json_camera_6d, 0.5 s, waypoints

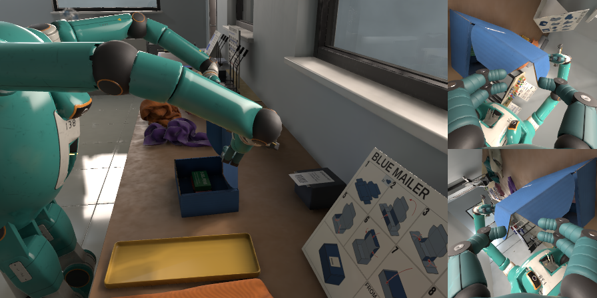R 23 -25 965, -24 9 97, -30 94 -16, 46, tips 0 -32 130, 12 31 130, -12 31 131. L -34 -136 1227, 10 74 -67, 46 -63 -63, 46, tips 0 32 130, 12 -31 130, -12 -31 131. Base. Camera 576, 0 -93 -38
{"right": {"position": [0.023, -0.025, 0.965], "rotation": [0.922, 0.330, 0.204, -0.301, 0.940, -0.159], "gripper": 0.046, "thumb": [0.000, -0.032, 0.130], "index": [0.012, 0.031, 0.130], "middle": [-0.012, 0.031, 0.131]}, "left": {"position": [-0.034, -0.136, 1.227], "rotation": [0.885, 0.242, 0.398, 0.456, -0.628, -0.631], "gripper": 0.046, "thumb": [0.000, 0.032, 0.130], "index": [0.012, -0.031, 0.130], "middle": [-0.012, -0.031, 0.131]}, "base": [0.000, 0.000, 0.000]}

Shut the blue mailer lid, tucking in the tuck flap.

{"right": {"position": [0.012, -0.039, 0.993], "rotation": [0.938, 0.293, 0.185, -0.267, 0.952, -0.151], "gripper": 0.046, "thumb": [0.000, -0.032, 0.129], "index": [0.012, 0.032, 0.130], "middle": [-0.012, 0.031, 0.131]}, "left": {"position": [-0.030, -0.124, 1.192], "rotation": [0.901, 0.201, 0.385, 0.419, -0.638, -0.647], "gripper": 0.045, "thumb": [0.000, 0.031, 0.129], "index": [0.012, -0.031, 0.131], "middle": [-0.012, -0.031, 0.131]}, "base": [0.000, 0.000, 0.000]}
